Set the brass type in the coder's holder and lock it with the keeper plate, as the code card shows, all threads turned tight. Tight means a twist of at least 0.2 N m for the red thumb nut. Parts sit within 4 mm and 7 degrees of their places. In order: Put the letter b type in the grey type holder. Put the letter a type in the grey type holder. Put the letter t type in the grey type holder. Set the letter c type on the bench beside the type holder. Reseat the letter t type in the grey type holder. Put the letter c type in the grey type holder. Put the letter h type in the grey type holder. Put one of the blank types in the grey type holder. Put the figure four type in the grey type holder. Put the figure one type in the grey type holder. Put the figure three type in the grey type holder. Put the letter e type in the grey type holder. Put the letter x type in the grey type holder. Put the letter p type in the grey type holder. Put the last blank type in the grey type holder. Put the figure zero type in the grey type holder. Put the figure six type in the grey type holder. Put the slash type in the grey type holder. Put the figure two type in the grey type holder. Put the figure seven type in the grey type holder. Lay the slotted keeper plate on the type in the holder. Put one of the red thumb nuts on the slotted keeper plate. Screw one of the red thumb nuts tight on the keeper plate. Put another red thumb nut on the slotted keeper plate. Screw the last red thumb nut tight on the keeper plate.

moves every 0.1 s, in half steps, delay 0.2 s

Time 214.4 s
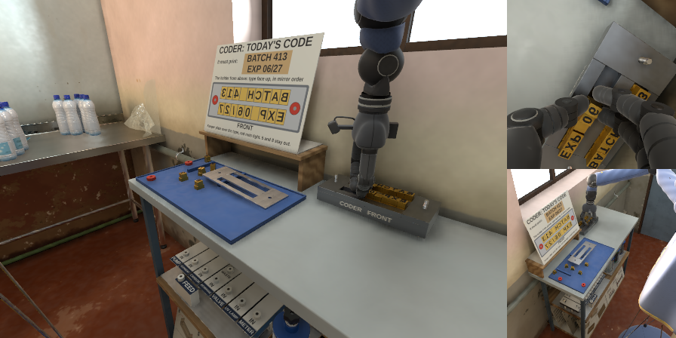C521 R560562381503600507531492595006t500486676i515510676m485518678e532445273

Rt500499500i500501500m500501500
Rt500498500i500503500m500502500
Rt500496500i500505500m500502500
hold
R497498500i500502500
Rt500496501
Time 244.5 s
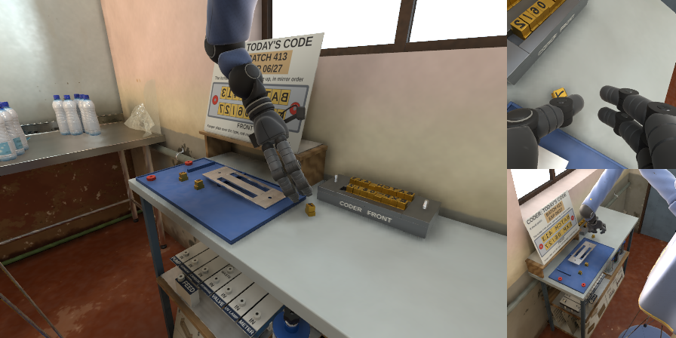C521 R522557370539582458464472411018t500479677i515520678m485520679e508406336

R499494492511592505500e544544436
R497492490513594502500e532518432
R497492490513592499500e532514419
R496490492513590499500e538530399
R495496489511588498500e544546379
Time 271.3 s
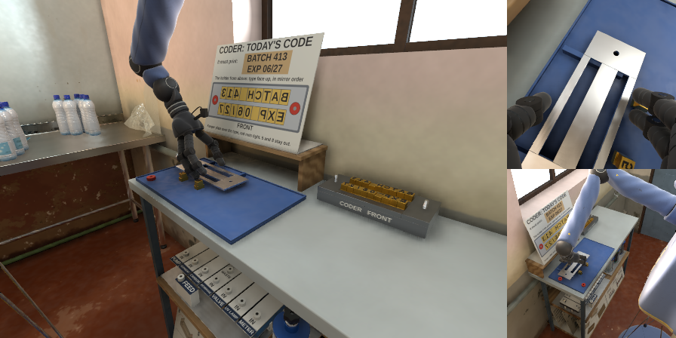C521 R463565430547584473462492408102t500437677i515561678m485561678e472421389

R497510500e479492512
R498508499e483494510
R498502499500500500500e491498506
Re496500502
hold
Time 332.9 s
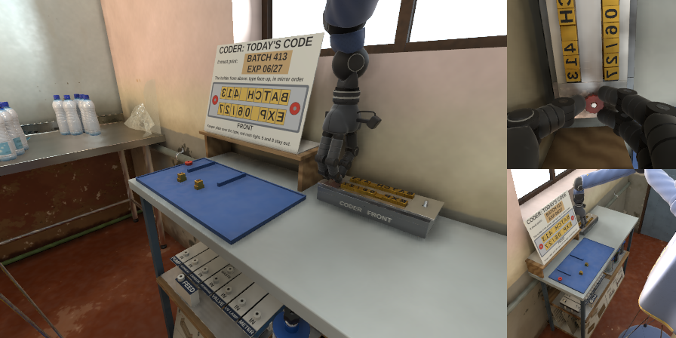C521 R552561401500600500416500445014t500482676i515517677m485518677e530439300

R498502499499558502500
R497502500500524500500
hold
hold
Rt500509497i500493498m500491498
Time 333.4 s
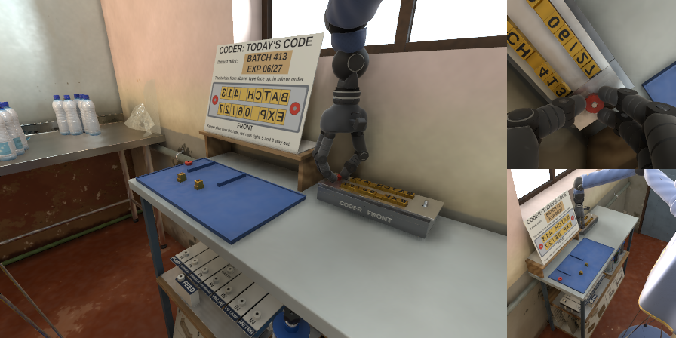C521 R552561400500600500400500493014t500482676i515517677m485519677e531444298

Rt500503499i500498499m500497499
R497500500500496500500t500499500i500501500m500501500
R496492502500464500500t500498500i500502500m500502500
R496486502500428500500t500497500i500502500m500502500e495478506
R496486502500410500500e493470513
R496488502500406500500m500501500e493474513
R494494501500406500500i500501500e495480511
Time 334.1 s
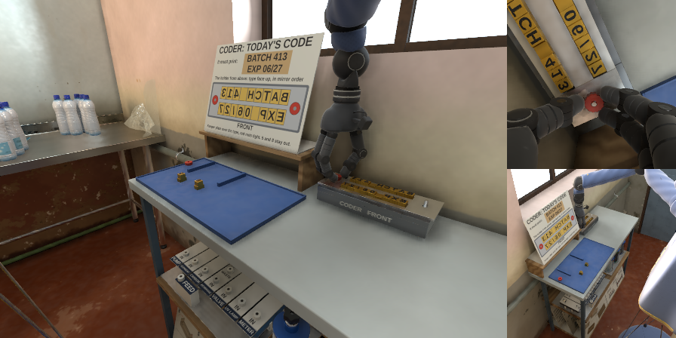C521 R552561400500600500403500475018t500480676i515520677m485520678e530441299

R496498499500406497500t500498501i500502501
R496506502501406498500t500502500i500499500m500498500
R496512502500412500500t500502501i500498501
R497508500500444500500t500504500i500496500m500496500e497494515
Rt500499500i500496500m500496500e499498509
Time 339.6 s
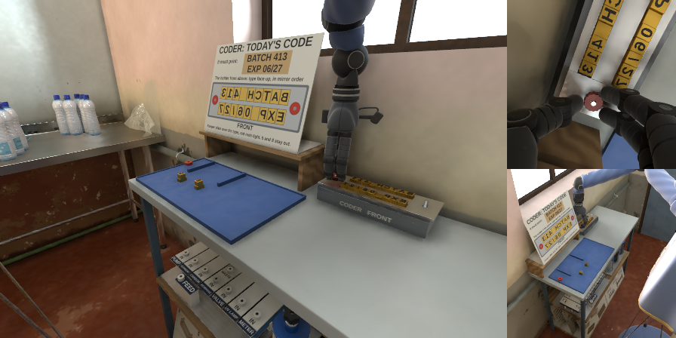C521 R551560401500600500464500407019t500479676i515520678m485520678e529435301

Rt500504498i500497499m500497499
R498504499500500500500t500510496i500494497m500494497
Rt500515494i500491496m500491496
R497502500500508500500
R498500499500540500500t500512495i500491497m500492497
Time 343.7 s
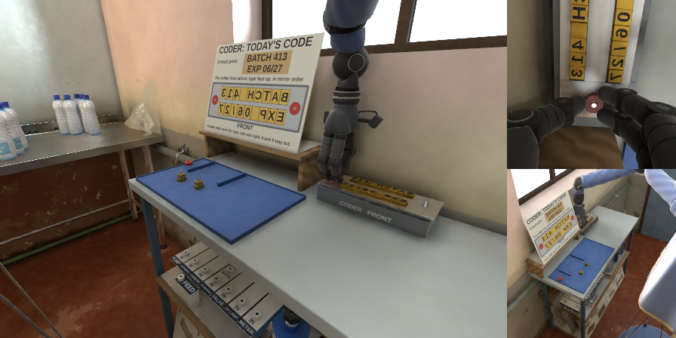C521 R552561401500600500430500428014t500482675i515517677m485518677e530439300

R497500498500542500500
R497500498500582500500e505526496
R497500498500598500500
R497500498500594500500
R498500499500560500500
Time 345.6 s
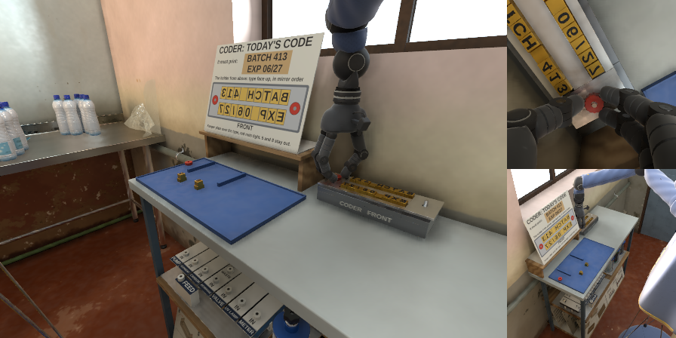C521 R552561400500600500403500474019t500479675i515520677m485521677e531444298

R496504499501436498500t500499501i500502501e497492510
R499514502500474500500t500498501
R500514500t500498501i500502501
R497510500t500498501i500498501m500498501
Ri500497501m500496501
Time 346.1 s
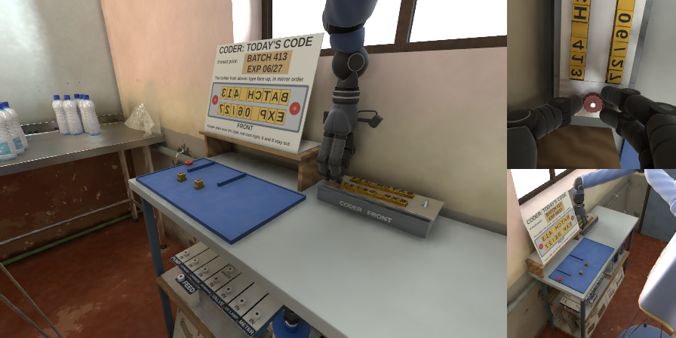C521 R552561401500600500432500426021t500478676i515521677m485522677e530438300

Ri500497501
Ri500496500m500495500
Rt500503499i500498499m500497499
Rt500515495i500489496m500489496
Rt500526489i500482493m500480492
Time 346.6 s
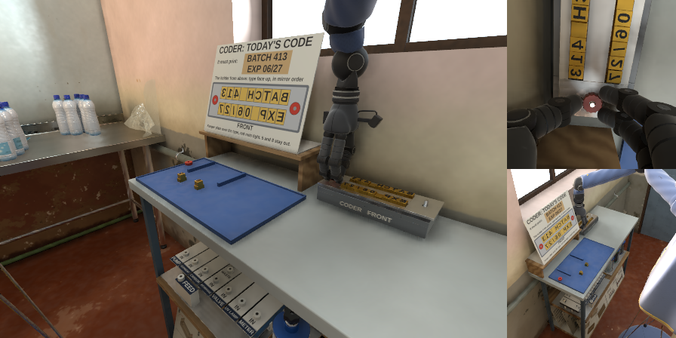C521 R551561400500600500432499426019t500477676i515518678m485519678e530439300

Rt500528486i500479491m500477490
R497508500500504500500t500527487i500479491m500477490
R497508498500524500500i500479491
R497508498500550500500
R497508498500564500500
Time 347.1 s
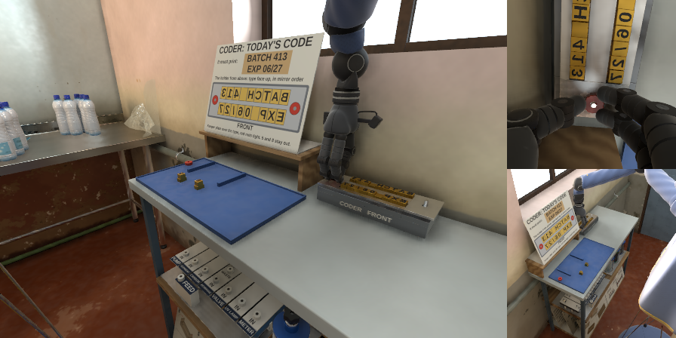C521 R552561401500600500432500427012t500482675i515516676m485517677e530439300

R497508498500566500500
R498508499500544500500
R497508500500520500500
hold
hold
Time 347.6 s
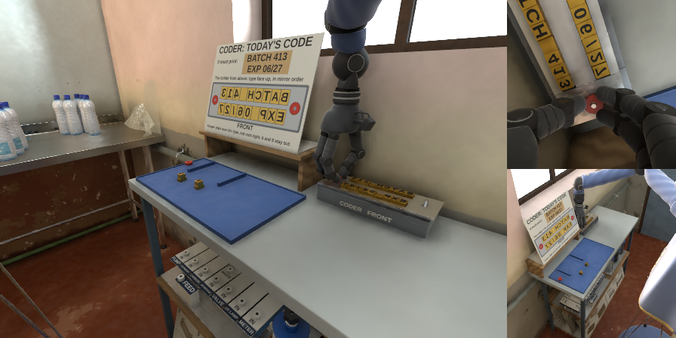C521 R552561400500600500406500465011t500482675i515515676m485517677e531443298

R497508500500528500500e497486508
R496508499500550500500e497486508
R497508500500540500500
R497508500500518500500
hold
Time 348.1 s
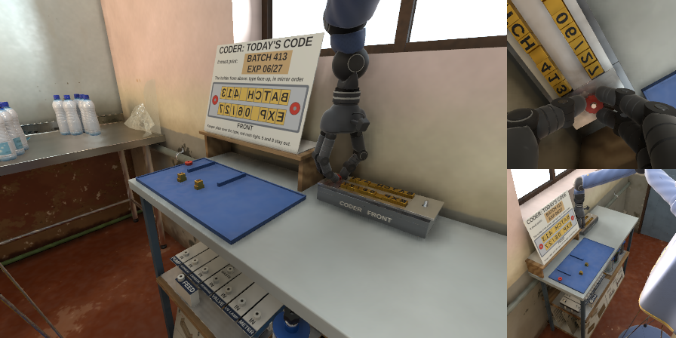C521 R552561400500600500401500486011t500482675i515514676m485517677e530440299

hold
Rt500520491i500486494m500482493
Rt500507497i500495498m500494498
Rt500499500i500501500m500501500
Rt500498500i500502500m500502500
R497504500500496500500
R496494502500462500500
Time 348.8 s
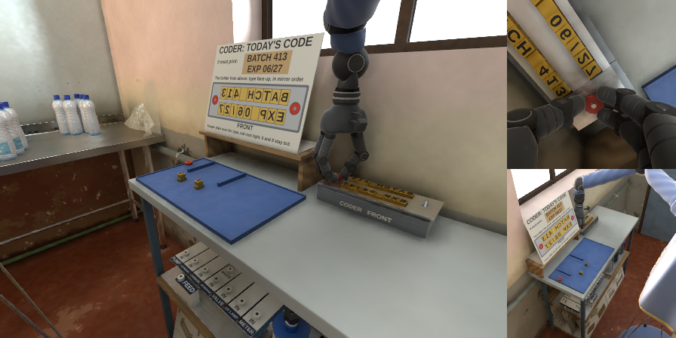C521 R552561400500600500401500490013t500481675i515515676m485518677e530441299

R496482502500424500500
R496482502500406500500e492468514
R496488502498408499500
R494504501498442499500i500502500m500501500
R497514500500478500500t500498501i500504501m500502501
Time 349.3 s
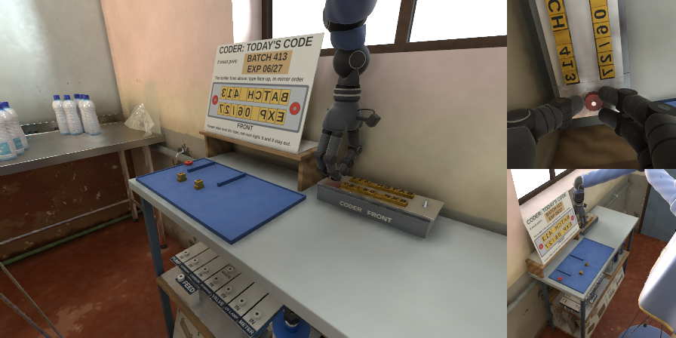C521 R552560400500600500415500447017t500480675i515517677m485520677e529436300

R498514499
R498510499t500496502m500498501
Ri500503501m500497501
hold
Rm500497501
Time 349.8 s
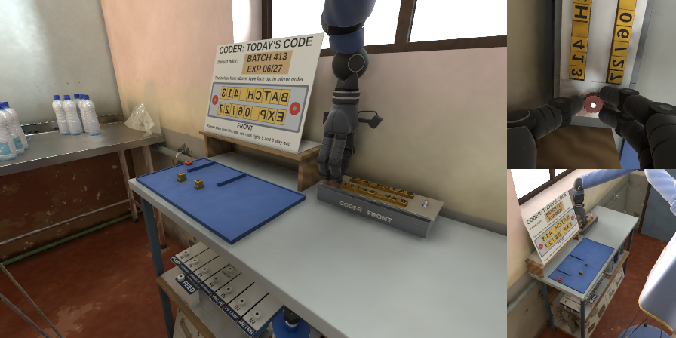C521 R551561401500600500433500426019t500478675i515519677m485520677e529435301

Ri500502501m500496500
Rt500498501m500501500
Rt500509497i500493498m500492497
Rt500521492i500484495m500484494
R498510499501506498500t500528486i500477491m500477490
R497508498500528500500t500526488i500481493
R497508498500552500500m500477491
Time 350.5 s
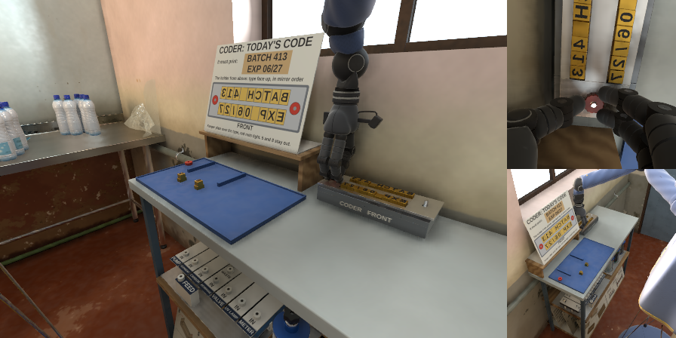C521 R552561401500600500432500426013t500481675i515517676m485517677e529435302

R497508498500566500500t500525488
R497508498500564500500e505524496
R496508499500542500500
R497508500
hold
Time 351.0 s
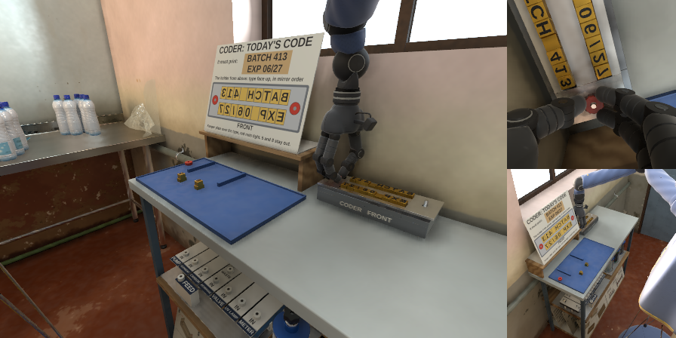C521 R552561400500600500409500460011t500482674i515514676m485518677e530439299

hold
R497508500500530500500
R497508500500554500500
R497508500500542500500i500486494m500475490
hold
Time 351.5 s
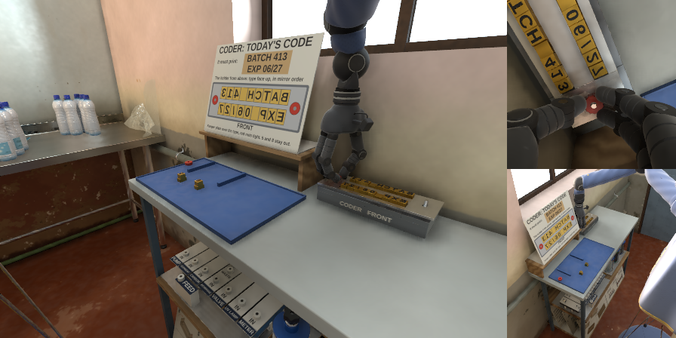C521 R552561400500600501403500477011t500482674i515514676m485518677e530439299

hold
Rt500519492i500490496m500480493
R496508502500506500500t500507498i500496499m500493498
Rt500499500i500501500m500501500
Rt500499500i500502500m500502500
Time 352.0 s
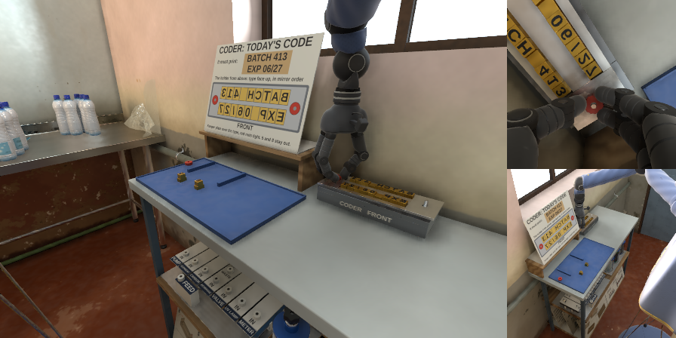C521 R552561400500600500401500489011t500482674i515513676m485518677e530441298

hold
R496508502
R496506502498494499500t500499500
R496494502498460499500m500500501
R496482505500422500500e492470514
R496482505500404500500
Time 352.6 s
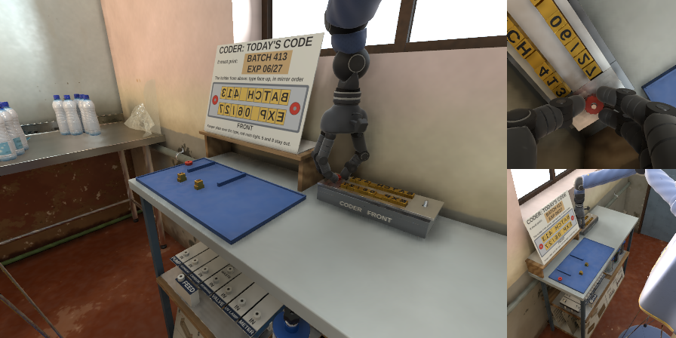C521 R552561400500600501401500490014t500481674i515515676m485520676e530441299

R496486502500410497500i500498499
R494502501500444500500t500502500
R496514499500480500500t500500501i500503501m500501500
R498516499t500498502i500505502
R498510499t500495503m500497501
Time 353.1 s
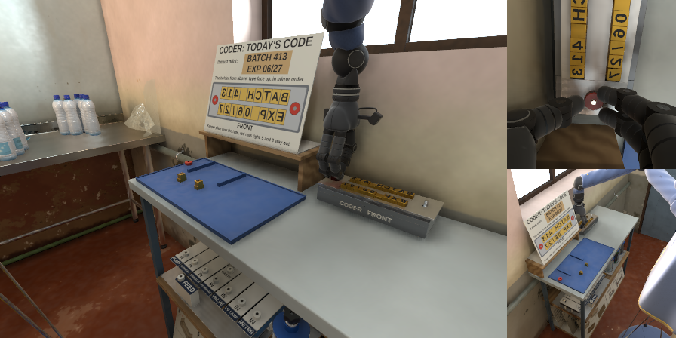C521 R551560401500600500431500427016t500480674i515516676m485520677e529434301

R497508500t500496502i500503502
hold
Ri500502501m500496501
Rt500505499i500497500m500496499
Rt500516494i500489496m500488495
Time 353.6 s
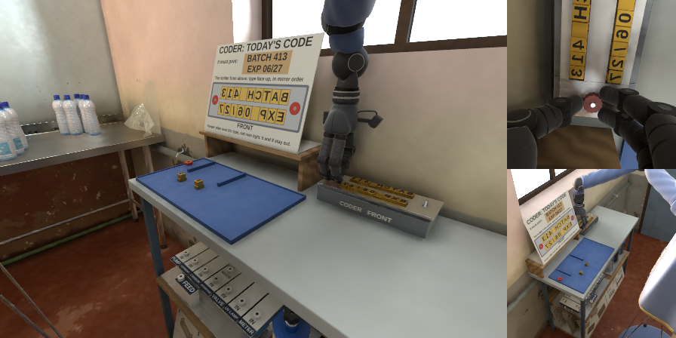C521 R551561400500600500432500426019t500478676i515519677m485519678e529435301

Rt500527488i500480492m500479491
Rt500528486i500479491m500477490
R497508498500506500500
R497508498500528500500m500477490
R497508498500552500500
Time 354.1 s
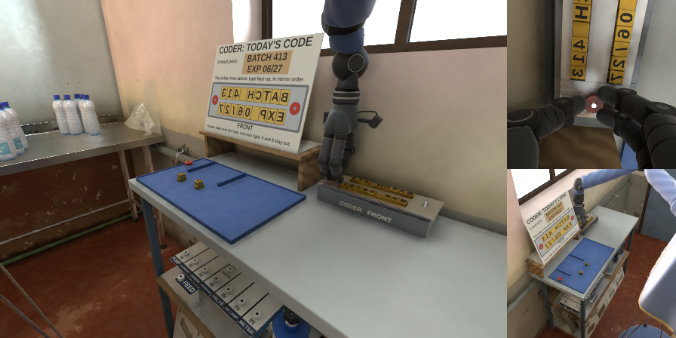C521 R552561401500600500432500426012t500482675i515516676m485517677e529435301

R497508498500564500500e505522496
R497508498500564500500
R497508500500544500500
R496508502i500485493m500474489
hold
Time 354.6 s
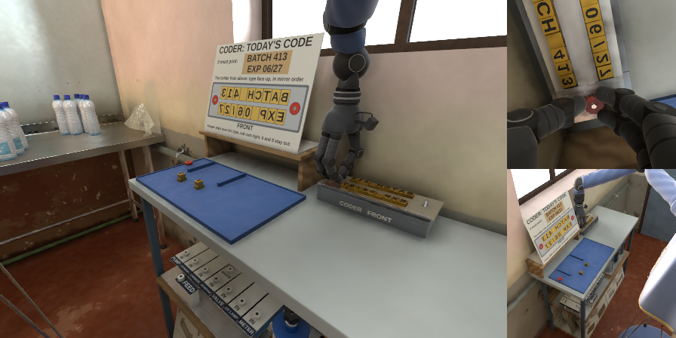C521 R552561400500600500409500459011t500482675i515513676m485519677e530438299

hold
R495508504500530500500
R496508502500552500500
R495508504500542500500i500485493m500476490
hold
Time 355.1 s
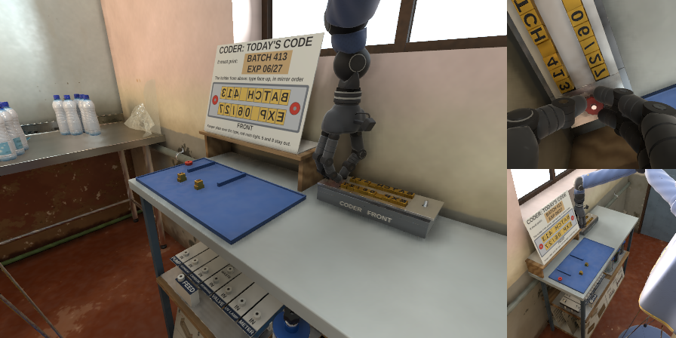C521 R552561400500600500404500473010t500483674i515511675m485519677e530440299

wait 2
Rt500513495i500493497m500487496
Rt500501500i500499500m500499500
Rt500499500i500501500m500501500
Rt500499500i500501500m500501501
R495494504m500501501
R492472501m500501501
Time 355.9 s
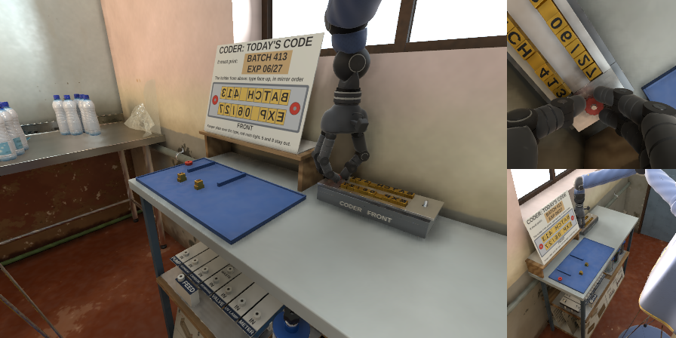C521 R552561399500600500401500489012t500481674i515512675m485521677e530441298

R474460478e500480470
R445466440i500501500m500499500e497462439
R417482417t500498501i500507501m500501500e496460420
R399488422t500496501i500509502e496474428
R386494456499498502500t500495501i500508502
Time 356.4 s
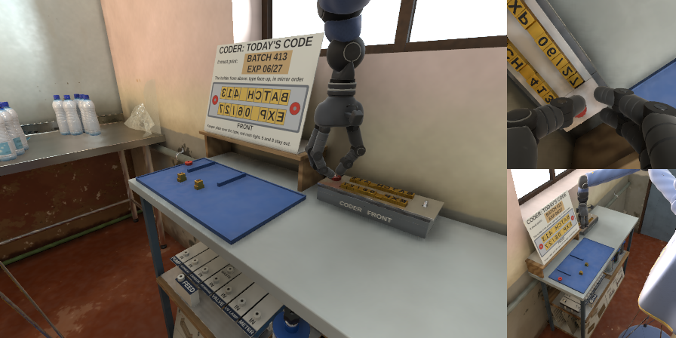C521 R545556392500600500400500490014t500481674i515512675m485522678e530436291

R376498507498494503500t500496501i500506502
R375498550498486503500
R380498573499480502500t500499501e494494590
R387498584499474502500t500499501e489490603
R393496590499470502500e486494611
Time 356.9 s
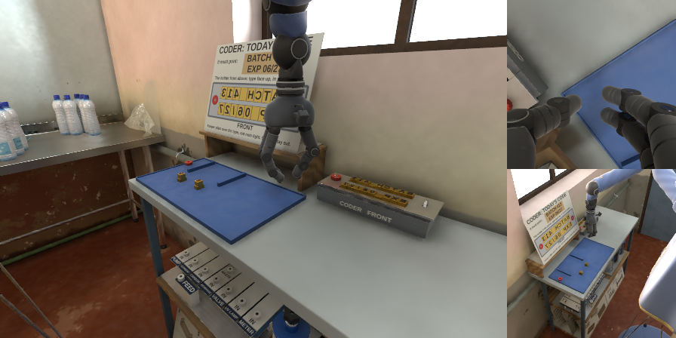C521 R514555390500600500401500483024t500476676i515522678m485523678e529432287

R396496592499468502500e482498613
R399498592500468500500e476496611
R399498595502466501500e469502614
R399498595502464501500e463498612
R400498593500464500500
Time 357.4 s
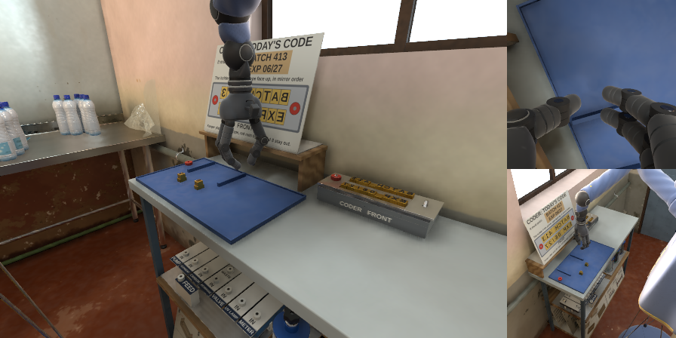C521 R487555413500600500410500457025t500475677i515523678m485523678e524429317

R399498592500464500500
R399498592502466501500
R399498592502466501500e441498605
R403500590503466500500
R408502586503468500500
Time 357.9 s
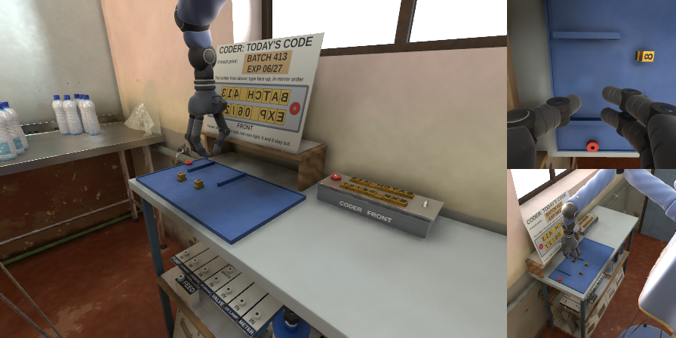C521 R463555436500600499427499432025t500475677i515523678m485523678e511428348

R421514571500470500500
R441528554500472500500
R461538533503478500500
R481538516503484500500
R494528505502490501500
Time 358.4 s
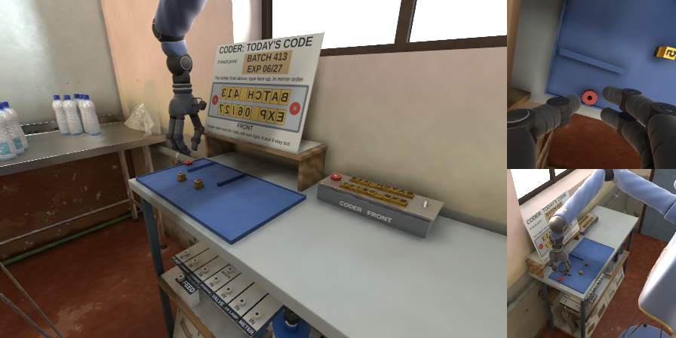C521 R440559457500600499451499413025t500475677i515523678m485523678e494429372

R497512500
hold
hold
hold
R500510500501500498500
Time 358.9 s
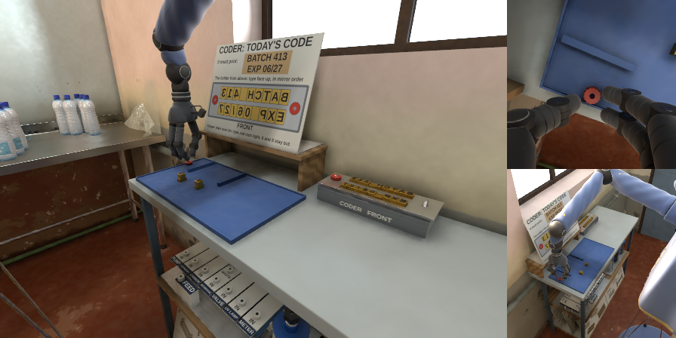C521 R439564458499600500456499410025t500475677i515523678m485523678e493433375

R500520500e497512508
R499524502
R497520500
R497516500
R498508499t500504500i500496500m500497500
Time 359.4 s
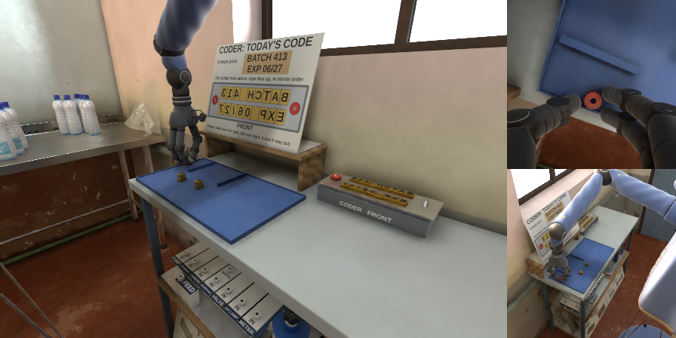C521 R439568458500600500456500410025t500475677i515523678m485523678e493435376

R497502500t500505500m500496500
Rt500505500i500496500
Rt500505500i500496500m500496500
Rt500501500i500496500m500496500
Rt500503499i500499500m500499500
Rt500506498i500497499m500497499
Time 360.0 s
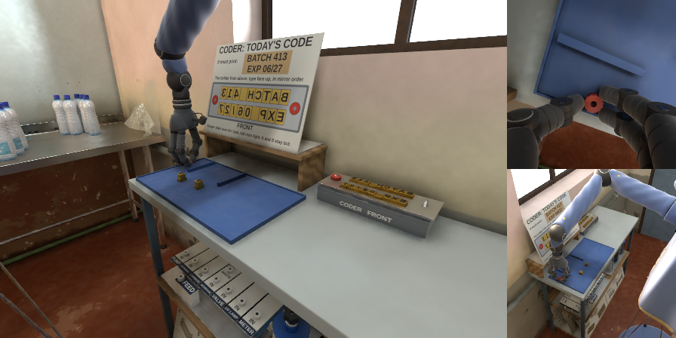C521 R439570458500600500456500410017t500480677i515519678m485520678e493436376

Rt500507497
R498498499t500507498i500496499m500495499
R498476499
R502450497m500495498
R519426481500498500500
R539420459498496499500
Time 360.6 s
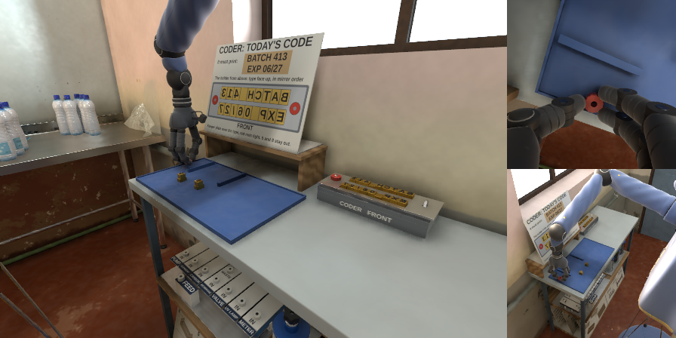C521 R439569458500600500456500410015t500481677i515518678m485519678e493436375

R570438437498496499500e544450423
R588466420500496500500e557470408
R598488413500494500500e564484398
R598494413499494502500e558490399
R596498412497494500500
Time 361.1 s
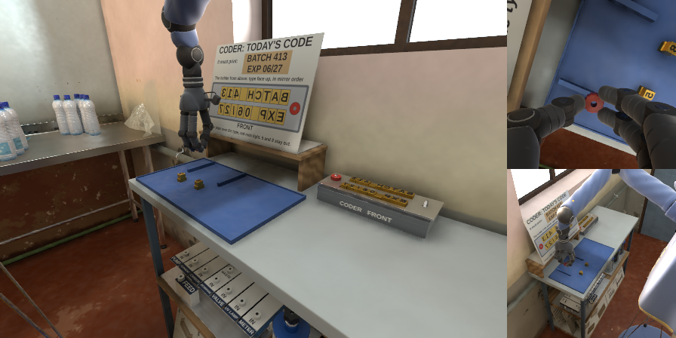C521 R453553446501600501459501409015t500481677i515518678m485519678e502423359

R596498412498494499500
R596498412498494499500
R596498412498494499500e538498397
R597496415498494499500e531492396
R597496415498494499500e528498397
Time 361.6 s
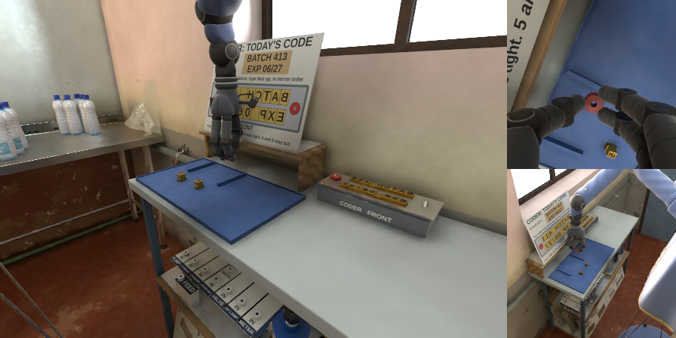C521 R483553420500600501465500406015t500481677i515518678m485519678e517421330

R596498412498494499500e525500394
R598498413500494500500e520504398
R598496413498494499500e516504400
R596496412498494499500e512506402
R595496413500494497500e507506409
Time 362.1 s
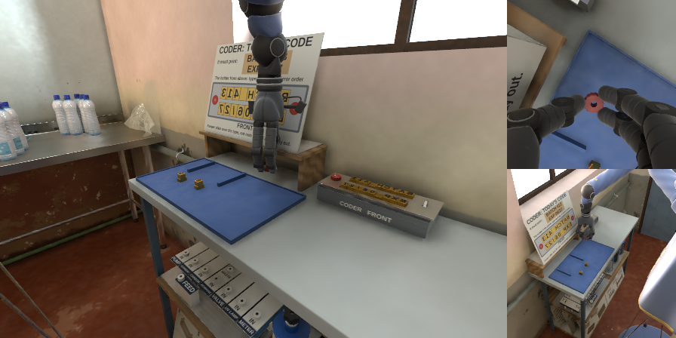C521 R507553400500600501470501405015t500481677i515518678m485519678e524420302

R595498413500494497500e511528404
R597498415498494499500e512544405
R601498415498494499500e506532418
R604496422498494499500
R606496429
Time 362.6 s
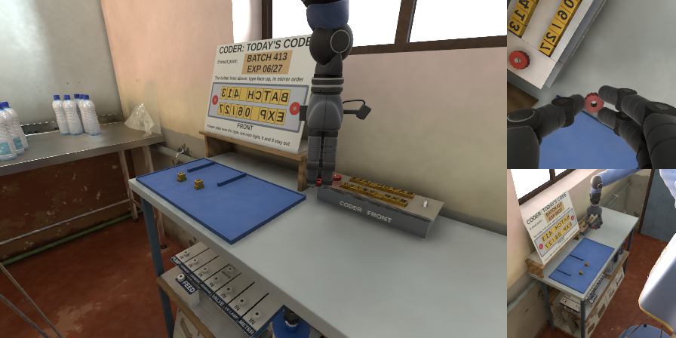C521 R536553374500600501476501403015t500481677i515518678m485519678e527425275

R612498441500496497500
R619496458500496497500e502510494
R617496486e505504531
R607496513e508504560
R590496529
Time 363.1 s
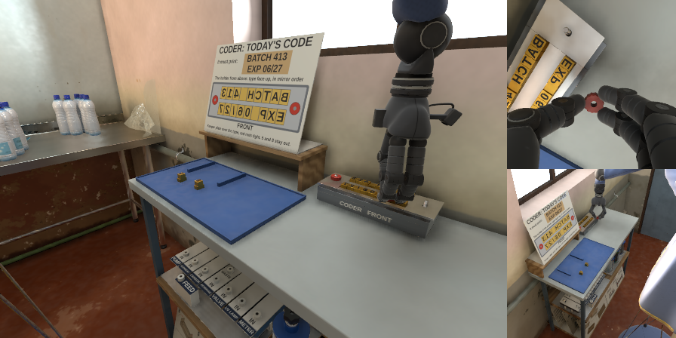C521 R567553359499600501480500402015t500481677i515518678m485519678e527428263

R572496530
R545504523e510526544
R525512513e511538523
R510510507e509534509
hold
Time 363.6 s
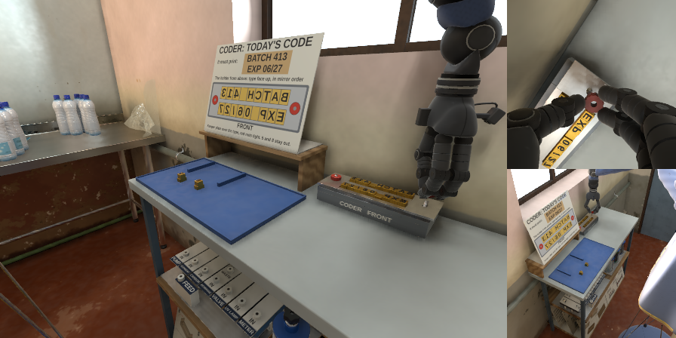C521 R587554364499600500480500402015t500481677i515518678m485519678e529430276

hold
hold
R497496500
hold
hold
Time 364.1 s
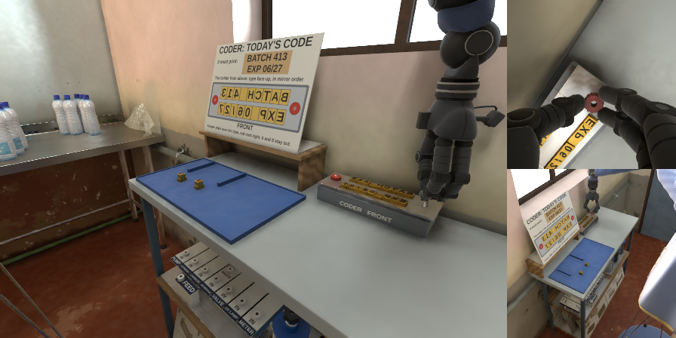C521 R588555365500600500480500402015t500481677i515518678m485519678e530434277

hold
R497494500
hold
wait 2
R496500502500484500500i500495498m500496499
R495504504500472500500
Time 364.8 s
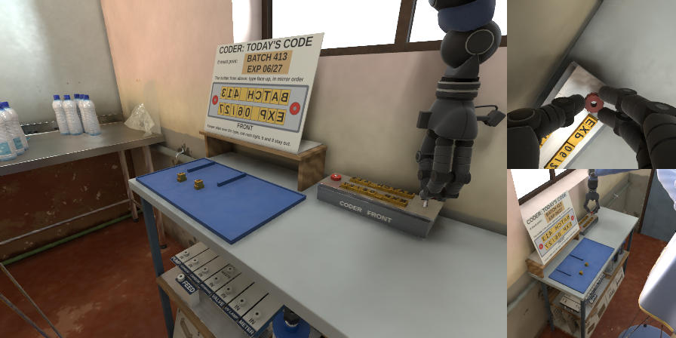C521 R588555365500600500480500402015t500481677i515518678m485519678e530434277

R498504503500478500500
R497504500
R497506500t500505498i500497499
R497506500t500504499m500497499
R497506500
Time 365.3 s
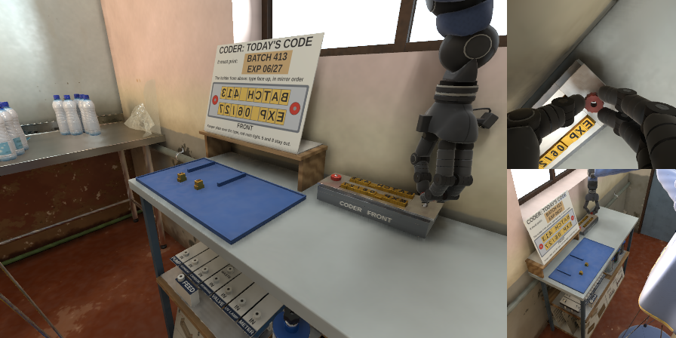C521 R588557365500600500494500400015t500481677i515517678m485519678e530434278

R497504500
R497504500
R497502500
hold
R497498500
